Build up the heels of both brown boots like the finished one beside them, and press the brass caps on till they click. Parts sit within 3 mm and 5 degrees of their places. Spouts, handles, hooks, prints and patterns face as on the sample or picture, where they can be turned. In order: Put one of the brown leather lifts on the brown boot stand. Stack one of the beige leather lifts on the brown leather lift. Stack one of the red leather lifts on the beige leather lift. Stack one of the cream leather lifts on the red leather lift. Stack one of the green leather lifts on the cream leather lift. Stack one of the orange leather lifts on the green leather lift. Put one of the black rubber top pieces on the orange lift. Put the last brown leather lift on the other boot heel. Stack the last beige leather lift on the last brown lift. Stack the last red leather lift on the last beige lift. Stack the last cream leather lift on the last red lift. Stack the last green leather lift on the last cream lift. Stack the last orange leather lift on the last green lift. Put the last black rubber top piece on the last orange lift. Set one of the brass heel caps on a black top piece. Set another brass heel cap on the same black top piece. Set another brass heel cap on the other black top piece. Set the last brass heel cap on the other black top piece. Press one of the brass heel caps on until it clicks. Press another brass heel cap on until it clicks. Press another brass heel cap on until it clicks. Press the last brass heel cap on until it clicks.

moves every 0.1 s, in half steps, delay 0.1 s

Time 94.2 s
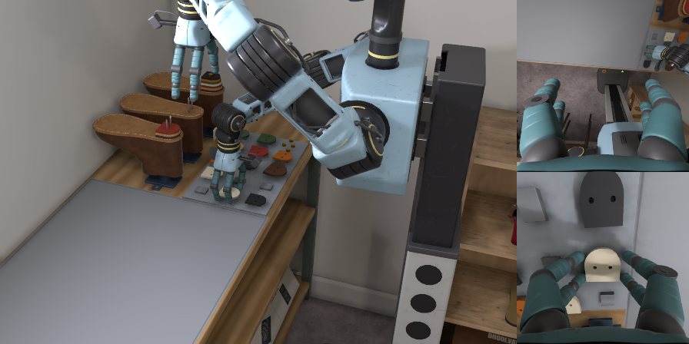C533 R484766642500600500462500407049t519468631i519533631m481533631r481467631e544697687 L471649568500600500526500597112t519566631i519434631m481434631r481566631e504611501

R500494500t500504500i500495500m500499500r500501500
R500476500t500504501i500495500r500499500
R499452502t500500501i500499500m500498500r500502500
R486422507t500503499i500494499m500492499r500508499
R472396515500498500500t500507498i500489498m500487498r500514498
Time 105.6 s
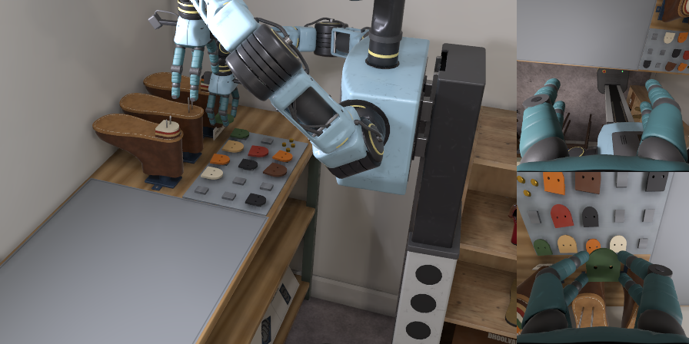C533 R477726674500600501467501406037t519474631i519527631m481530631r481471631e549679698 L471649568500600500526500597112t519566631i519434631m481434631r481566631e504610501

R407444412
R411456426
R428470446
R448480462
hold
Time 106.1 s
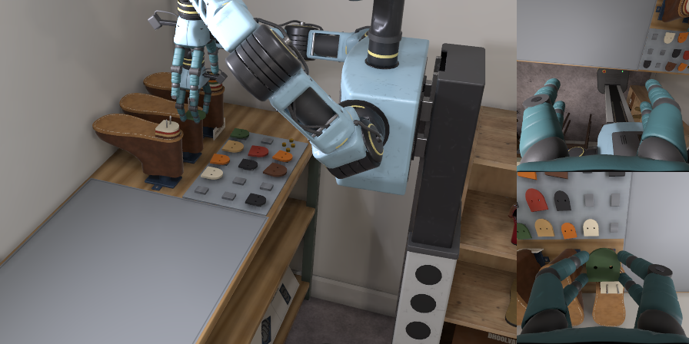C533 R460716658501600500467501406037t519474631i519527631m481530631r481471631e529677685 L471649568500600500526500597112t519566631i519434631m481434631r481566631e504610501

R488494490
hold
hold
R501500498499500502500
hold
R503500500
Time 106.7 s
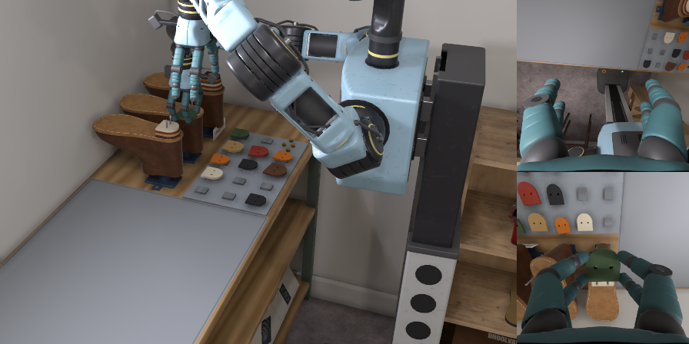C533 R456714655500600500467501406037t519474631i519527631m481530631r481471631e525675682 L471649568500600500526500597112t519566631i519434631m481434631r481566631e504610501

hold
hold
R503498500
hold
R502498501
R503498503
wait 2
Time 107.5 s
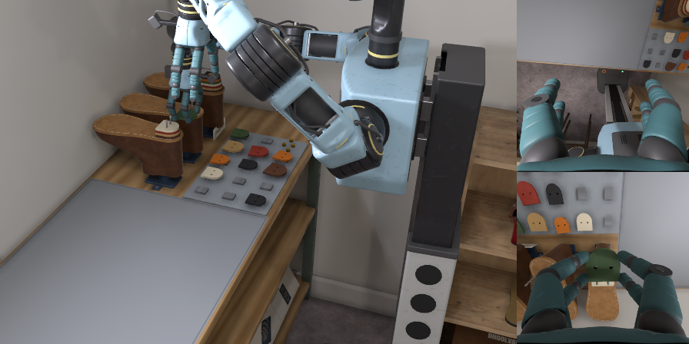C533 R456714656500600500467500406037t519474631i519527631m481530631r481471631e526676682 L471649568500600500526500597112t519566631i519434631m481434631r481566631e504610501

hold
hold
R482500506
R463500513
R441500521
R431504526
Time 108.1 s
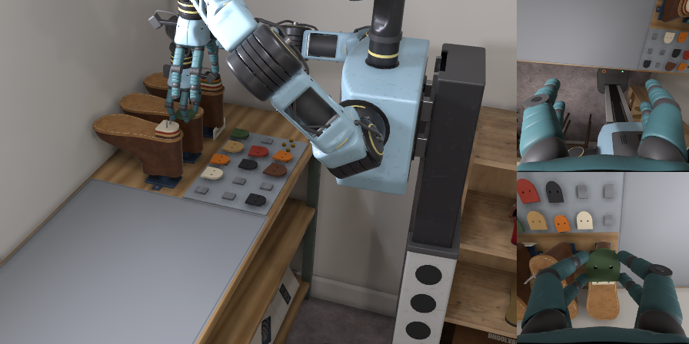C533 R454714657500600500467500406037t519474631i519527631m481530631r481471631e524675681 L471649568500600500526500597112t519566631i519434631m481434631r481566631e504610501

R441510521
R460518516502502501500
R481522507
R492524504
R499528502
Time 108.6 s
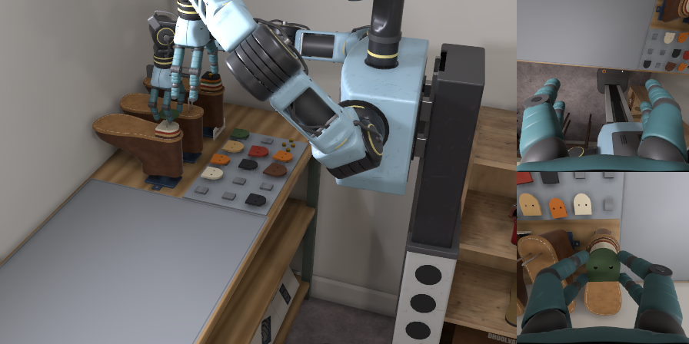C533 R443717660501600500466500406037t519474631i519527631m481530631r481471631e518672674 L471649568500600500526500597112t519566631i519434631m481434631r481566631e504610501

R502530501
R503532500
R503528500
R503520500
hold
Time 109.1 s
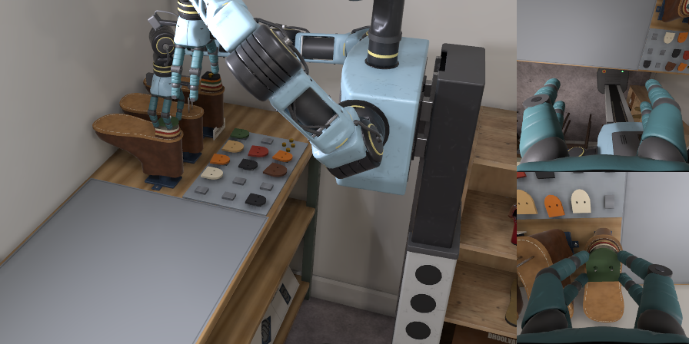C533 R443723661500600500466500406037t519474631i519527631m481530631r481471631e518674673 L471649568500600500526500597112t519566631i519434631m481434631r481566631e504610501

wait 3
Rt500504499i500493498m500492498r500507498
R503500500t500501500i500501500m500501500r500501500
Rt500498500i500502500m500502500r500498500
R504496498t500496500i500504500m500504500r500496500
R507480498t500491500i500507500m500506500r500493500
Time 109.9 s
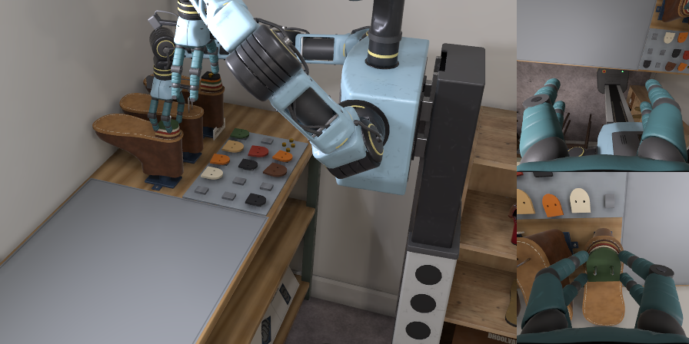C533 R443724661500600500466500406041t519473631i519529631m481533631r481469631e518675673 L471649568500600500526500597112t519566631i519434631m481434631r481566631e504610501

R516464500
R548462501500502500500i500504500m500501500r500498500
R586472503500504500500m500498500
R617490509
R632504516500506500500
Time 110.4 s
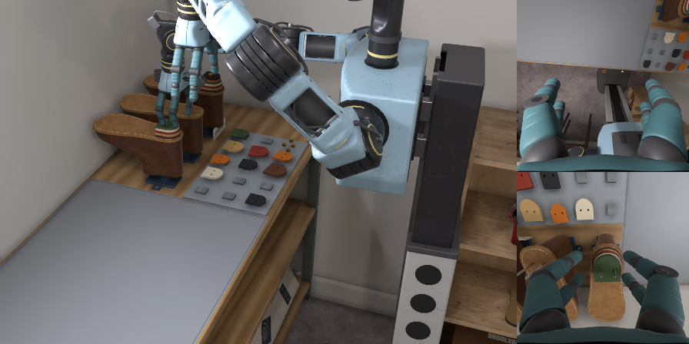C533 R450719661499600500465500406054t519465631i519535631m481536631r481464631e522675679 L471649568500600500526500597112t519566631i519434631m481434631r481566631e504610501

R637520526498506499500
R635534532500508497500
R630546538500508497500
R625556544500508497500
R622560547500508497500
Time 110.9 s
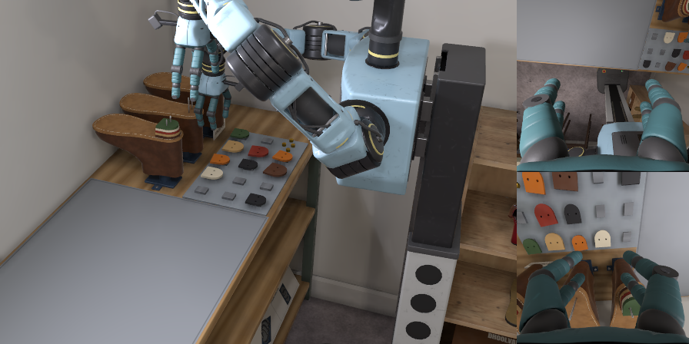C533 R475724666499600501461500408055t519465631i519535631m481535631r481464631e543680695 L471649568500600500526500597112t519566631i519434631m481434631r481566631e504610501

R621562549
R621562549500506497500
R620562550500508497500
R618562549498508499500
R618562549498508499500
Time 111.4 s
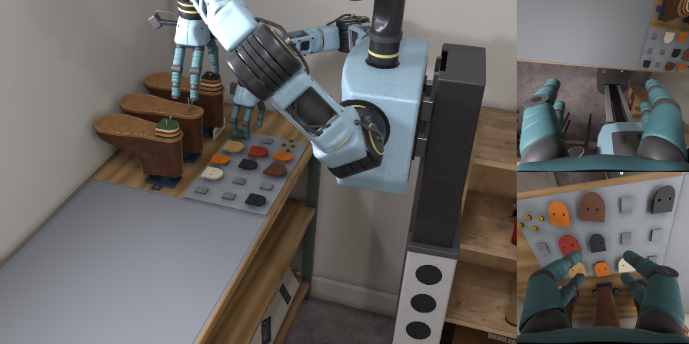C533 R498737676499600500457500410055t519465631i519535631m481535631r481465631e567677703 L471649568500600500526500597112t519566631i519434631m481434631r481566631e504611501

R614566551498508499500
R604570553
R586572550501506498500
R564570548501506498500
R542558537
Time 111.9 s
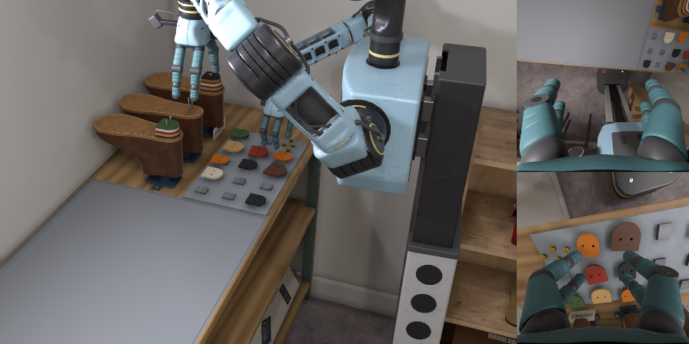C533 R518750686500600500452500412055t519465631i519535631m481535631r481465631e585666705 L471649568500600500526500597112t519566631i519434631m481434631r481566631e504611501

R525542526
R513524513
hold
hold
hold
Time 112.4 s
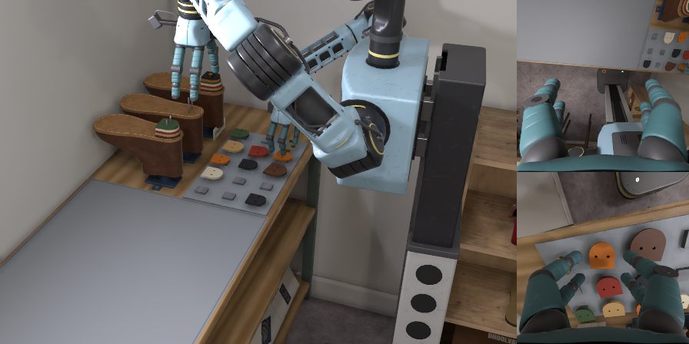C533 R522757691500600500451500413055t519465631i519535631m481535631r481465631e587665705 L471649568500600500526500597112t519566631i519434631m481434631r481566631e504611501

hold
R501498498
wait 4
R500498497
hold
hold
hold
R500514497
R501528498
R501540498
R501542498
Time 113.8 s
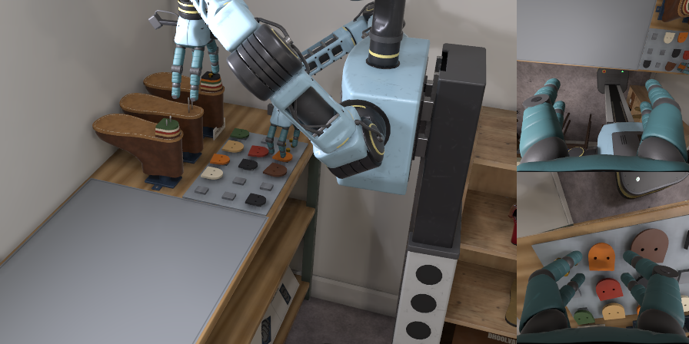C533 R522760691500600500451500413055t519465631i519535631m481535631r481465631e586666705 L471649568500600500526500597112t519566631i519434631m481434631r481566631e504611501

R503538497
R501528498
R501518498
hold
hold
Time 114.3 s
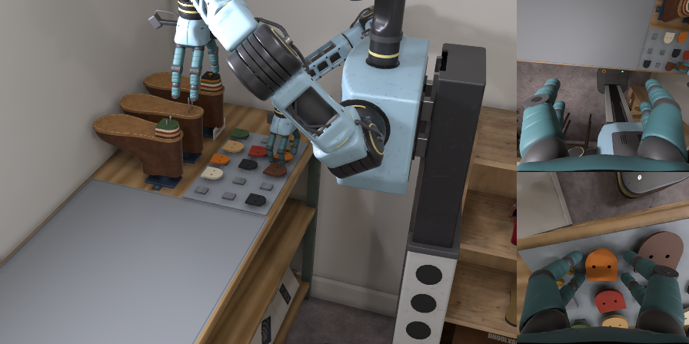C533 R522766691500600500451500413055t519465631i519535631m481535631r481465631e585670705 L471649568500600500526500597112t519566631i519434631m481434631r481566631e504611501

hold
hold
R503496497t500505500i500495500m500495500r500505500
hold
R501496498t500505500i500495500m500495500r500505500
Rt500505500i500495500m500495500r500505500
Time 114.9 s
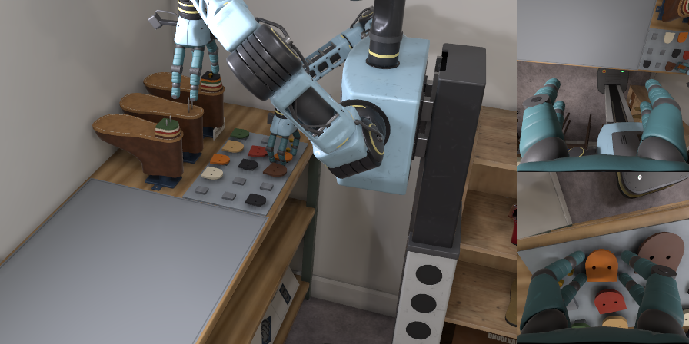C533 R522766691500600500451500413047t519469631i519532631m481532631r481468631e584670705 L471649568500600500526500597112t519566631i519434631m481434631r481566631e504611501

Rt500505500i500495500m500495500r500505500
R501494498t500505500i500495500m500499500r500501500
R500476497t500505500i500494500
R495454493t499500500i500494500
R475432480500498500500t500502499i500496499m500495499r500504499
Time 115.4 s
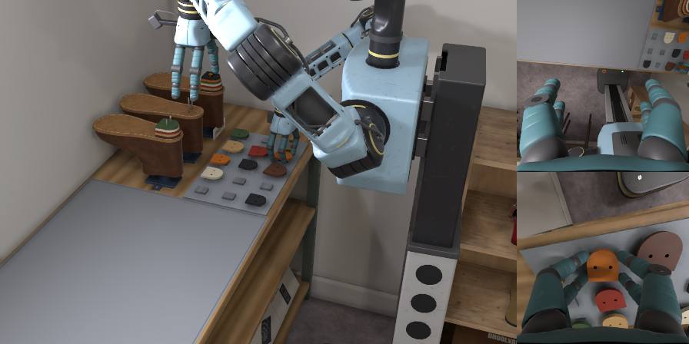C533 R522765691500600500451500413036t519474631i519526632m481530632r481470631e585669705 L471649568500600500526500597112t519566631i519434631m481434631r481566631e504611501

R453418463500496500500t500505499i500492498m500490498r500510498
R430412447500492500500t500510497i500488496m500485496r500515496
R415410437500490500500i500487496
R407410430500490500500r500514497e426540498
R404412431500490500500t500508498m500485496
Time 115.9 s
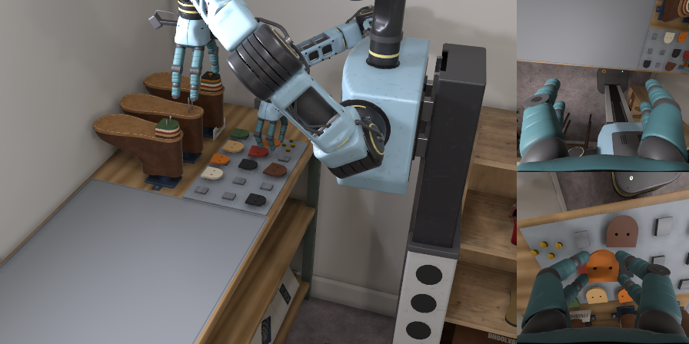C533 R511749683500600500454500411033t519476630i519524631m481529631r481472631e581670705 L471649568500600500526500597112t519566631i519434631m481434631r481566631e504611501

R403412429500488500500
R403412429500488500500
R404412431500488500500
R404412431500490503500
R401414431500490503500
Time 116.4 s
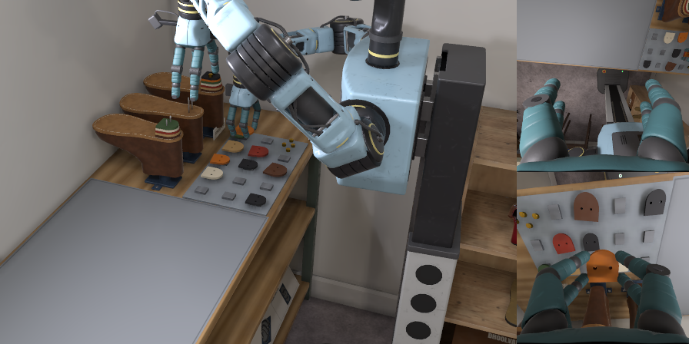C533 R491732670501600500461500408033t519476630i519524631m481529631r481471631e563678703 L471649568500600500526500597112t519566631i519434631m481434631r481566631e504610501

R397418433499490502500
R388426441500492500500
R382438448500494500500
R384452461502496501500
R395464470
